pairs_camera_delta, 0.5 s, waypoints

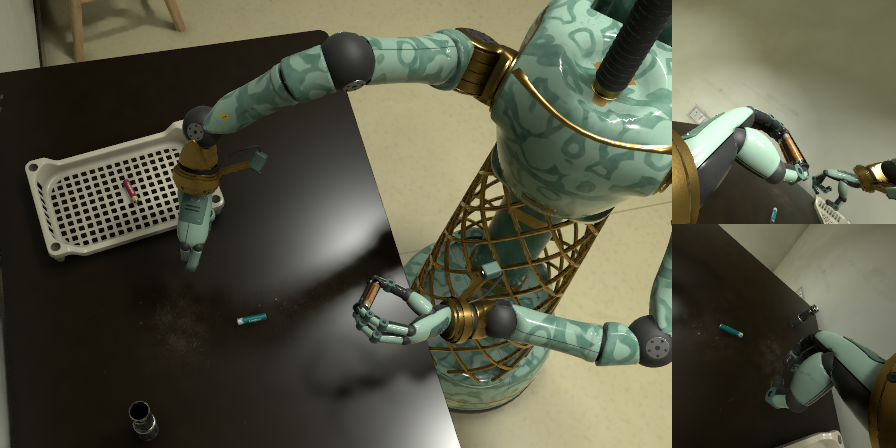R -200 39 1200, -9 47 88, -20 85 -48, 11, tips 15 23 90, 14 56 92, 5 37 62. L 48 101 1109, -87 -49 4, 38 -61 70, 49, tips 13 -8 105, 18 -69 105, 4 -70 105. Camera 1172, 9 -48 -87

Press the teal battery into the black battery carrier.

R: position x=+52 y=+82 z=+10 rotation rx=+1.6 ry=-10.3 rz=-20.0 grip=+1 thumb thumb_x=+0 thumb_y=+0 thumb_z=+0 index index_x=+0 index_y=+0 index_z=+0 middle middle_x=+0 middle_y=+0 middle_z=-1 | L: position x=+0 y=-10 z=-1 rotation rx=-31.6 ry=-20.4 rz=+3.5 grip=-15 thumb thumb_x=+3 thumb_y=-32 thumb_z=-7 index index_x=-1 index_y=+20 index_z=-4 middle middle_x=+0 middle_y=+12 middle_z=-2
